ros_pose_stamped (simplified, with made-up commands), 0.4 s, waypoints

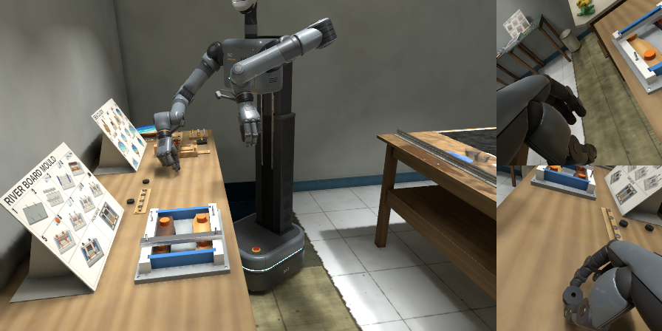R 550 45 33, -24 24 -94, 79 61 -5, 12, tips 17 26 123, 25 64 125, 6 45 64, -14 42 57. L 461 419 215, 1 0 -100, -36 -93 0, 39, tips 17 -19 124, 26 -75 125, 6 -74 125, -13 -40 66. Base. Camera 1268 1334 590, -62 -70 -36, -74 67 -2
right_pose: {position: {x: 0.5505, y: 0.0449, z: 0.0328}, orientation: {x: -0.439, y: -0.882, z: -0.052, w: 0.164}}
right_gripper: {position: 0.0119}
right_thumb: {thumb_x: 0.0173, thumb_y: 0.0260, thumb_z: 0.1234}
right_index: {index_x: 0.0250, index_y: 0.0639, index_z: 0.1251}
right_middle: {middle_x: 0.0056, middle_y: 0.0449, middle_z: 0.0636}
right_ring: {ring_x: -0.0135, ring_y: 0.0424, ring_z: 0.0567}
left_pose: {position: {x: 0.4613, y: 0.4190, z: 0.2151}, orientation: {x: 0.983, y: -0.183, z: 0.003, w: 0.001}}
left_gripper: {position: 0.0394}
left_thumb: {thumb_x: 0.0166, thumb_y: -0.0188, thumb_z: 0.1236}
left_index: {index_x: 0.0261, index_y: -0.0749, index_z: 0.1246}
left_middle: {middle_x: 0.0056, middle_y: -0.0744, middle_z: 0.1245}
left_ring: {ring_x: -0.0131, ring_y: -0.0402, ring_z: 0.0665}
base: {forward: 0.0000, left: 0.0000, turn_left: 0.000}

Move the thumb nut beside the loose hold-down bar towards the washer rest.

right_pose: {position: {x: 0.5503, y: 0.0449, z: 0.0280}, orientation: {x: -0.440, y: -0.882, z: -0.052, w: 0.163}}
right_gripper: {position: 0.0000}
right_thumb: {thumb_x: 0.0176, thumb_y: 0.0299, thumb_z: 0.1224}
right_index: {index_x: 0.0250, index_y: 0.0586, index_z: 0.1239}
right_middle: {middle_x: 0.0056, middle_y: 0.0443, middle_z: 0.0667}
right_ring: {ring_x: -0.0135, ring_y: 0.0413, ring_z: 0.0592}
left_pose: {position: {x: 0.4610, y: 0.4189, z: 0.2154}, orientation: {x: 0.983, y: -0.183, z: 0.003, w: 0.001}}
left_gripper: {position: 0.0399}
left_thumb: {thumb_x: 0.0170, thumb_y: -0.0171, thumb_z: 0.1233}
left_index: {index_x: 0.0263, index_y: -0.0756, index_z: 0.1246}
left_middle: {middle_x: 0.0056, middle_y: -0.0746, middle_z: 0.1245}
left_ring: {ring_x: -0.0132, ring_y: -0.0402, ring_z: 0.0666}
